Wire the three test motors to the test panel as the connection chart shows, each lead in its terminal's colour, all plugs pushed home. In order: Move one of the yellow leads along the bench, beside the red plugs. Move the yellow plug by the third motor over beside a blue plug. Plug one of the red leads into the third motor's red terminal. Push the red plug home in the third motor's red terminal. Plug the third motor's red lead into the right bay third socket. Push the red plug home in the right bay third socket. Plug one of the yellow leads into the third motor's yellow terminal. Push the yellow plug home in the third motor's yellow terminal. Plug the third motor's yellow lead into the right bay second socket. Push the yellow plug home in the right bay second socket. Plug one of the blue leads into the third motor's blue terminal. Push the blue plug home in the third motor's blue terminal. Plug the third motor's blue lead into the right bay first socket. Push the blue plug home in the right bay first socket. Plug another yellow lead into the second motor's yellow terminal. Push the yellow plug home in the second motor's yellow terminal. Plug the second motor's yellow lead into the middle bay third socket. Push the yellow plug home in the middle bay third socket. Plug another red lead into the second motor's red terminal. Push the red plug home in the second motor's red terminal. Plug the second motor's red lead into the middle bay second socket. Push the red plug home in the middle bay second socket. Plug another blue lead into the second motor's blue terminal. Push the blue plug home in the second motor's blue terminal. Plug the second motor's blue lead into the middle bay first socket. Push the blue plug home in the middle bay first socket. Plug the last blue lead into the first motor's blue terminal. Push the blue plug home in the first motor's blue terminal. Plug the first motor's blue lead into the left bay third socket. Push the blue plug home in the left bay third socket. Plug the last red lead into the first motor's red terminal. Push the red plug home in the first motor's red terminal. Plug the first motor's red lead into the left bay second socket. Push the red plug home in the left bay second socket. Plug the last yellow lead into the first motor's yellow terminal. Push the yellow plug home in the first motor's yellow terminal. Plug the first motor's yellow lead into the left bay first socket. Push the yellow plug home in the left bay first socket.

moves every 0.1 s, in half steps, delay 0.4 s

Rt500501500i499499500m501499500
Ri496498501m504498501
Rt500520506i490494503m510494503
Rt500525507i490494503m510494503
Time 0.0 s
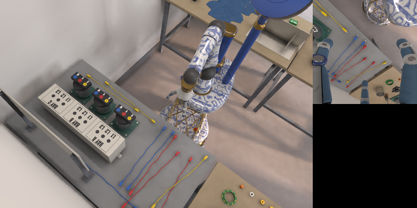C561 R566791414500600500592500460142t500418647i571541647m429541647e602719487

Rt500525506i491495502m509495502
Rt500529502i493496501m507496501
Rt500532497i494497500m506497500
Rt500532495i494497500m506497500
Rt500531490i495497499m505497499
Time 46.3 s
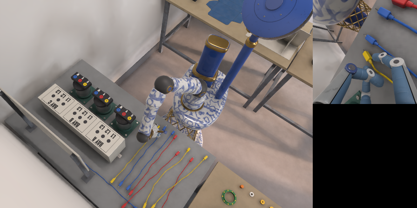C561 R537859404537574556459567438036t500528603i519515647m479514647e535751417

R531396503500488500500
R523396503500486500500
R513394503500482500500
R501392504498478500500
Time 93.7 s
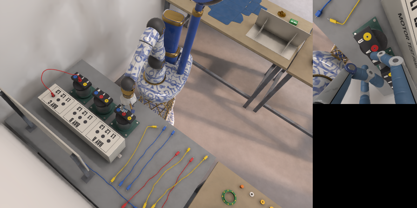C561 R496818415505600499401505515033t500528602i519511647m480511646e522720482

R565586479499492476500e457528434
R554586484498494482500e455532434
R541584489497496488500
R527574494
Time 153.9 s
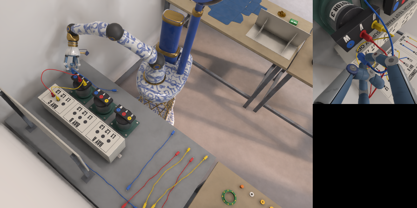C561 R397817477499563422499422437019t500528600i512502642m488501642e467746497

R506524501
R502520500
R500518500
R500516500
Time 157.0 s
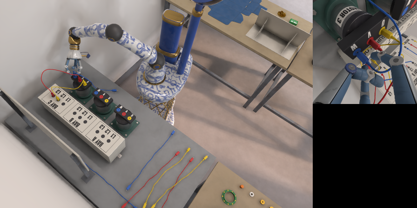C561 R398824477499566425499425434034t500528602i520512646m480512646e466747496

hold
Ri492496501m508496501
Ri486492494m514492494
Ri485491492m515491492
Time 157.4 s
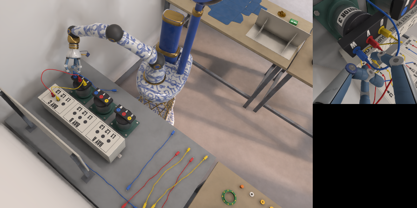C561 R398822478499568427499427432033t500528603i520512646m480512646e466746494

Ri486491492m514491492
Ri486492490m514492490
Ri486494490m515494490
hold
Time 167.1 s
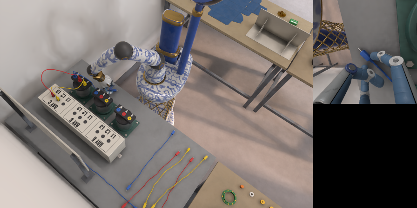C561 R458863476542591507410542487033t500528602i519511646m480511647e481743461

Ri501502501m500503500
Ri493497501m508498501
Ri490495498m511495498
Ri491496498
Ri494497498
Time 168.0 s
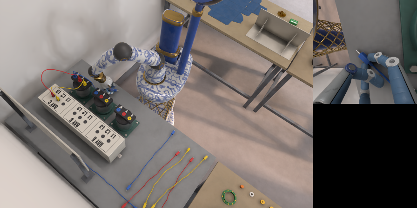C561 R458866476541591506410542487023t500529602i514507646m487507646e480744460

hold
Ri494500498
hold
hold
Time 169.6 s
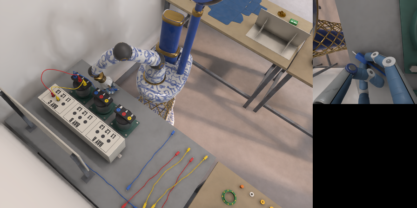C561 R458866476541591506410542487019t500528602i512501646m487503645e480744460

R489446498499500506500
R485422499499502513500
R483410498498506519500
R479400499497508525500
R477394499496510530500
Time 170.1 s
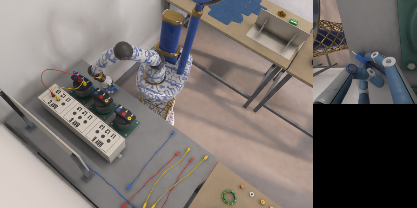C561 R457860476539592506409540486020t500529602i512502646m487503645e484740462

R477390497497512533500
R475388497497512533500
R475388497499510533500
R475390497499510533500
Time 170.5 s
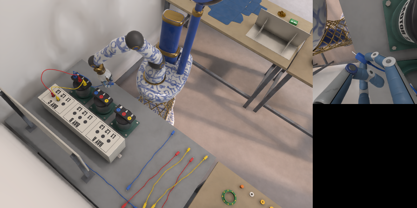C561 R453843475525597503404525490020t500529602i512502646m487503645e496730469

R474390495500512535500
R472390496502512534500
R472388496502512534500
R474388495504512534500
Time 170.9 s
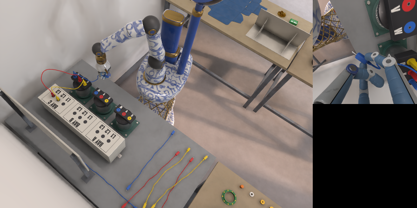C561 R447820475501600500400501498020t500528602i512502646m487503645e515720486

R474388495504512534500
R472390494504512534500
R467392491506512536500
R460396488506514536500
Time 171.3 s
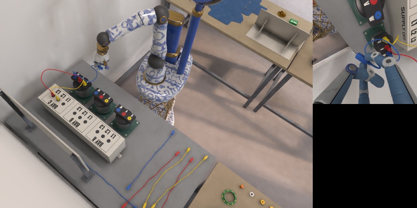C561 R441793474474596502404473507020t500529602i512502646m487503645e529719509

R449406481508516535500
R437422473508520535500
R422444462509522533500
R409466453509524529500
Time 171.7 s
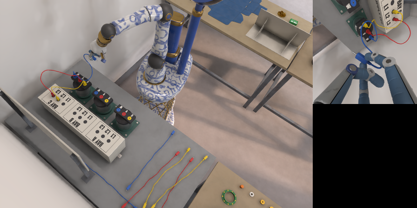C561 R434770473451587508414450515019t500528602i512501646m487503645e533719511

R400490447510524524500
R399512445509522523500
R407534441509520521500
R416550437508516519500
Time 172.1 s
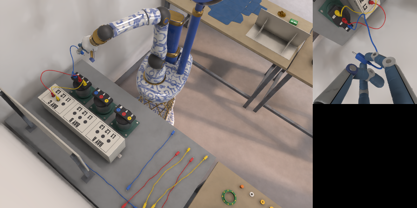C561 R420758468437575519428434522020t500529602i512501646m487503645e529718503

R430568434508510517500
R446582434508506517500
R464592438507500515500e475538426
R479600441505496513500
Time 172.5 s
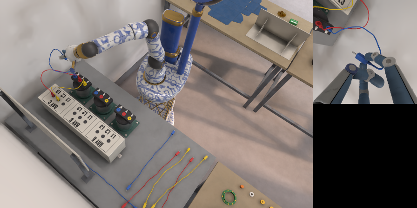C561 R400761457432565535442424529020t500529602i512501646m487503645e514721481

R489604443505492511500
R496606446504490509500
R498606447504490507500
R501604449504490507500
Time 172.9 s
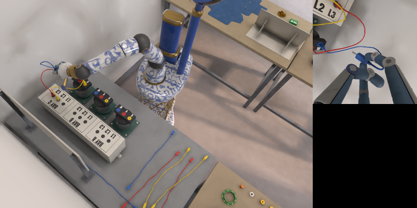C561 R390778444427555540451417527020t500528602i512502646m487503645e504729463

R502602452504492509500
R501596459504492509500
R500578473504494509500
R502558489504498509500
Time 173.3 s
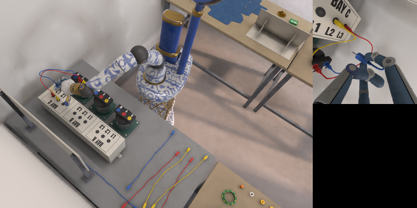C561 R389802432421548537456412520020t500529602i512501646m487503645e502740447

R502532500
R500512500
hold
hold
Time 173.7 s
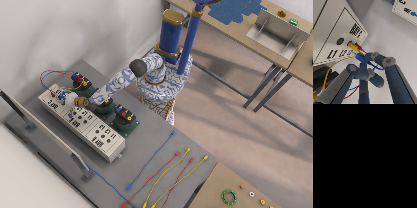C561 R389819426416541536462409516019t500528602i512501646m487503645e502750436

R503506497497498505500
R505514497494498508500
R507516496492500508500
R505514497494500508500
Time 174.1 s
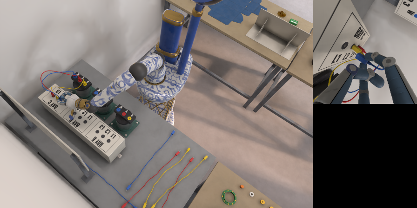C561 R389820426416540536463409516020t500529602i512501646m487503645e502751435

R503514497
R502516500498500502500
R500516502
R500516502
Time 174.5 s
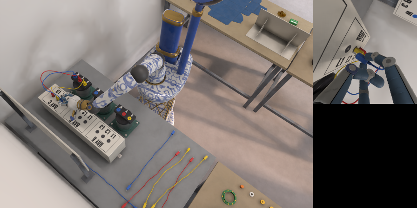C561 R390823425414537534468407520020t500528602i512501646m487503645e505754432

R500510500
hold
R500502500
hold
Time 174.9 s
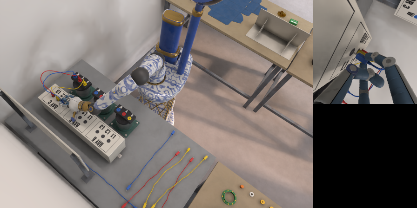C561 R390826425413537534469407521020t500529602i512502646m487504645e505756430

R500504500
R500510500
R500514500
hold
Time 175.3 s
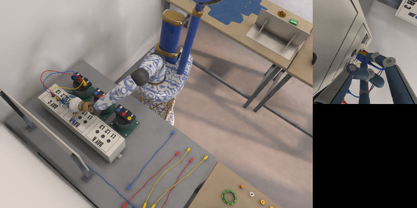C561 R390827425413537534469407521020t500529602i512503646m487505645e505756430

R498502500
hold
hold
hold
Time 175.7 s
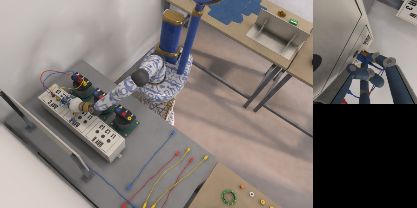C561 R390828425413536534469407521021t500528602i512504647m487506645e505757430

hold
Rt500500499i507504499m493504499
hold
Rt500500501i507504499m493504499
Rt500500501i509505500m492505500
Ri504504501m497503502
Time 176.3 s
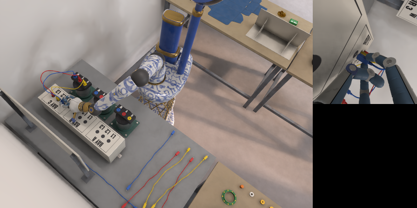C561 R390828425413537534469407521021t500529602i512504647m487506645e505757430

Rt500499498i501503501m500501502
Rm502500502
Rt500499498
hold
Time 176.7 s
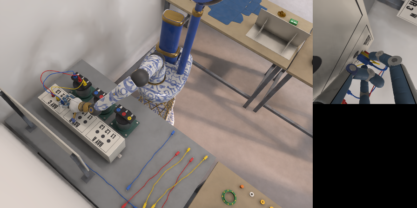C561 R390828425413537534469407521032t500529602i519508645m480510644e505757430

hold
R500496500498500492500t500500501
R500492500497500484500
R498492502496500480500t500501502
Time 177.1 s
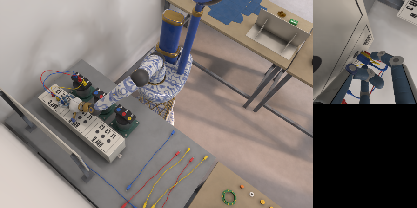C561 R390828425413537534469407521033t500528600i520511646m480511646e505757430

R498492502497498478500
R497492503497498476500
R497490503495500477500
R498490502495500479500
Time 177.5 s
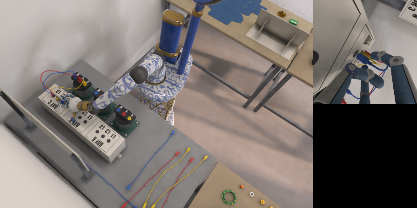C561 R390828425416543533462410522033t500528601i520511646m480511646e503755432

R498492502495500479500
R498492502495500479500
R497492503496500482500
R498496500498498490500
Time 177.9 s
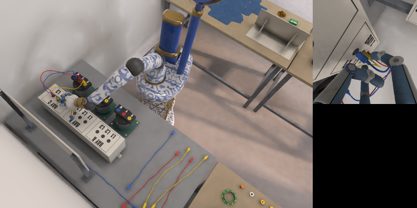C561 R390826425425558531447419524034t500529602i520511646m480511646e496747442

hold
R500500500498500498500
hold
hold
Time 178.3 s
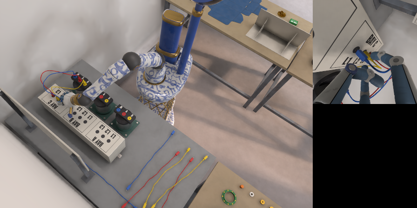C561 R390825426432567529438426526034t500529602i520511646m480511646e493745446

Ri493496501m508496500
Ri485492492m514492493
Ri485492492m515492492
Ri485492491m514492491
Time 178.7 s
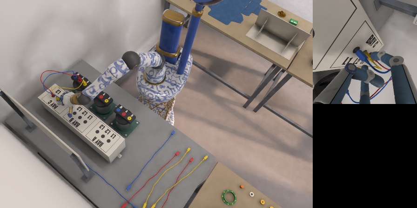C561 R390825425433568528437427527034t500529602i520511646m480511646e492745447

Ri486492490m514493490
Ri486493490
hold
R502502500t500499499i486495491m514496492
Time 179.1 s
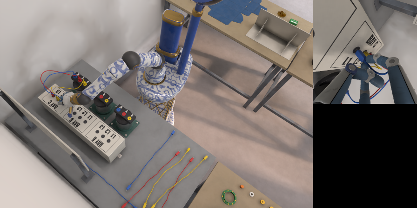C561 R390825425433568528437427527018t500529602i510505642m490505642e492745447

Rt500499498
hold
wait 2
R498508500
R496514501
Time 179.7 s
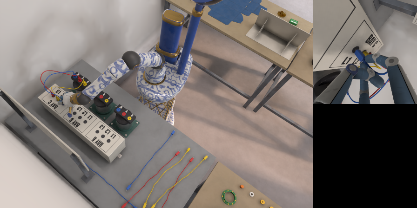C561 R390825426433568528437427527016t500528601i510503642m491503641e492745447

R498524500
R500532500
R502532500t500501502
R500528502502500498500t500500499
R500524500
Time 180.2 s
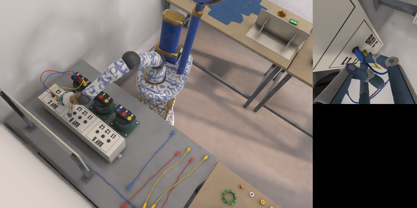C561 R389825426432568528438427527016t500528600i510504642m491503641e492745447

R499522496
R497512497
R496502501
R495494503
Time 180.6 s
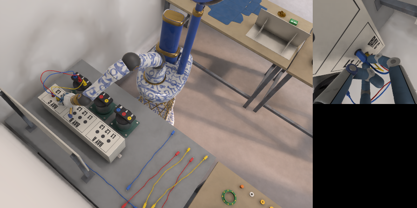C561 R390828426432567529438426527020t500528600i511509642m492509642e492746446

R497488503
Rt500501502
R500496500t500501503i486497492m513498493
hold
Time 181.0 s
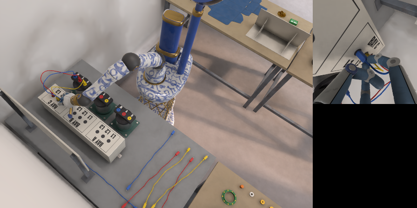C561 R389827426432568529438426526017t500527599i510506642m491505641e492746447

Rt500500499m513500493
Rt500499498
hold
R502496500
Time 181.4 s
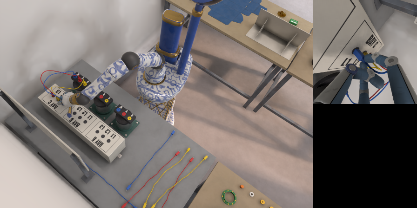C561 R389826426433568529437427526015t500528601i510501641m492501640e491746447

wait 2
Rt500501501i507504499m493504499
Rt500501502
Rt500501502
Ri509506501m490506502
Rt500499498i507507504m491507505
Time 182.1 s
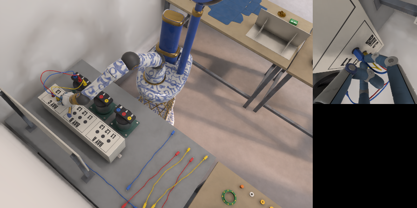C561 R389826426433568529437427526014t500527600i510501641m492501640e491746447

Ri503505504m496505504
Ri499502503m500502503
Ri498501503m501501503
Ri499501503
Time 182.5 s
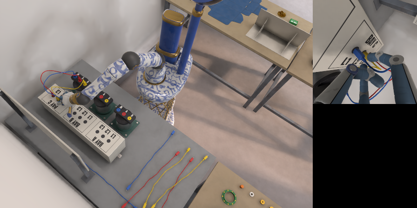C561 R389826426433568529437427526028t500528602i518507640m483507640e492745447

Rt500500501
Rt500501501i500500501
Rt500501502
Rt500501502
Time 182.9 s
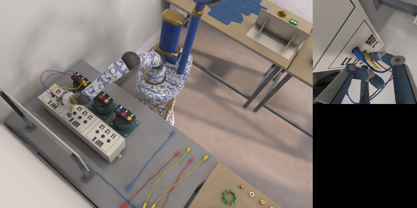C561 R389826426433568529437427526032t500527600i520511645m480511645e491745447

hold
hold
R498500500
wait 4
R519484494
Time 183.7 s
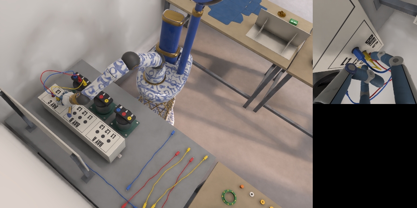C561 R389826426433568529437427526033t500529602i520512647m480511646e491745447

R540466485500500498500e522472516
R553442480496502493500
R554428484495504487500
R561420497493512485500
R566416512493522487500
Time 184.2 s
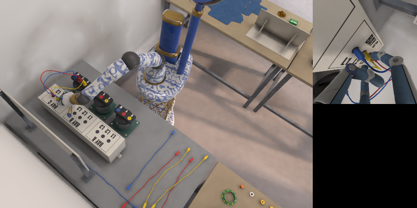C561 R390825425433568529437427526033t500529602i520512647m480511646e492745447

R571418525496532491500
R573420533499536494500
R574422539499540494500
R575422541497540495500
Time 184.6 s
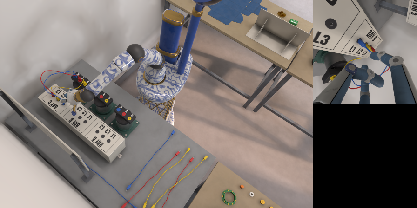C561 R404809423440575529433433533033t500529603i520511647m480511646e500734456

R573424541497540495500
R573430543497542495500
R569448544494540491500
R561466544490536490500
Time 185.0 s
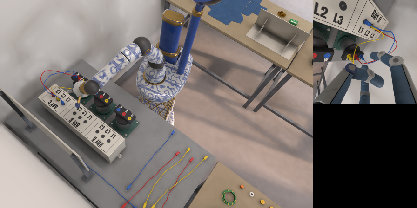C561 R420792430452578540441437551033t500529602i520511647m480511646e508728462

R545490537490528490500
R530508526490520492500
R515510513494510493500
R505504505497504497500
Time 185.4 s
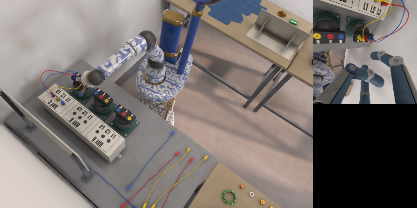C561 R433781438465581547453441566033t500529602i520511647m480511646e511725467

hold
hold
hold
B502507500
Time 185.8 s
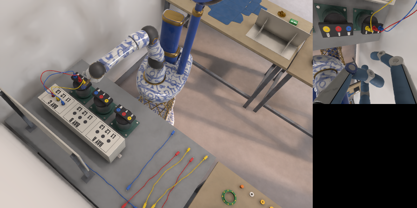C561 R441780444476586546460449576033t500529602i520511647m480511646e514723472

B504519500
B507532500
B509542500
B511549500
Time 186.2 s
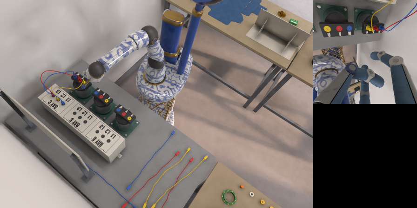C561 R441781443477586545460449577033t500529602i520511647m480511646e514723471

B512553500
B513554500
B512551500
B510544500
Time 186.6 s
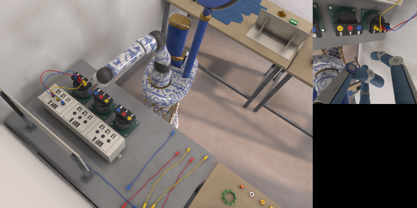C561 R455781433477586545460449577033t500529603i520511647m480511646e528723461

B507534500
R497500503 B505522500
hold
hold
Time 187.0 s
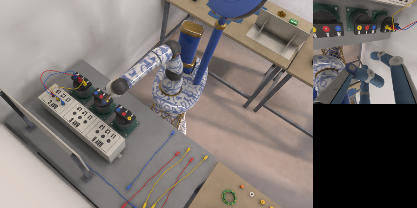C561 R473781420477586545460449576033t500529602i520511647m480511646e545723448

hold
hold
hold
hold
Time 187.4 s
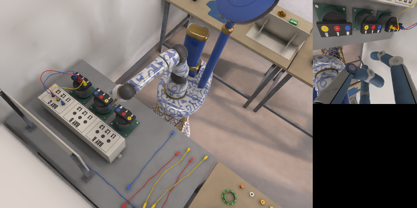C561 R477781417477586545460449576033t500529603i520511647m480511646e550723445

hold
hold
R520510489495492497500
R542520478490482494500
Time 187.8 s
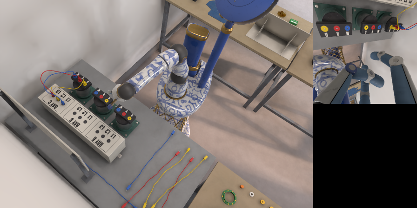C561 R477781417477586545460449576033t500529602i520511647m480511646e550723445

R565526469486474491500
R576532463483470487500
R581536459482468485500
R583538457482468485500
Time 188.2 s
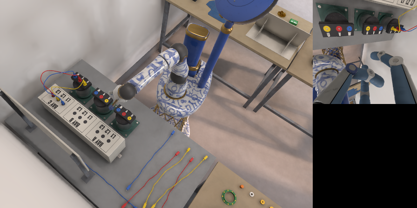C561 R479782415476587543457451576033t500529602i520511647m480511646e550723446

R581538457482468484500
R581536457483468481500
R581536457485466481500
R581538457487466480500
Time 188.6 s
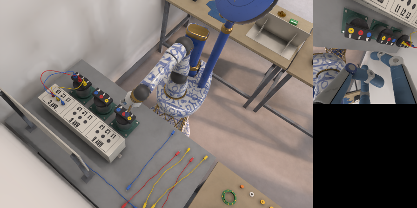C561 R495789407476593527437464569033t500529602i520511647m480511646e557720454

R581536457487468478500
R579536458489468478500
R578536456489468478500
R580538455491466477500
